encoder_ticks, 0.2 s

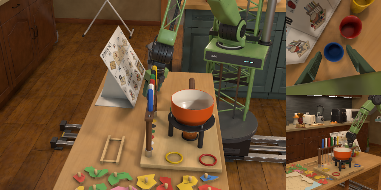R joints 13 42 111 -30 35 130, 757 -237 39, -13 -27 -96, -89 45 0, 75. Torso joints 561. Base. Camera 2196 350 885, -80 -35 -49, -40 92 0
2200,2531,3308,1701,2443,3524,75,561,0,0,2048

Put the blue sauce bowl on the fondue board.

2202,2538,3312,1692,2432,3532,75,561,0,0,2048
